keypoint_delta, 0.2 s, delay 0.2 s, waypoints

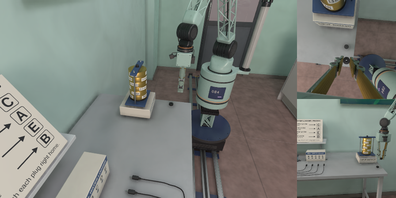R 209 558 974, 1 100 -1, 23 1 97, 28. Base. Camera 701, 0 55 83, 100 0 0

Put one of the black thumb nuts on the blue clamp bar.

R430424510507500518490499489 B501500500
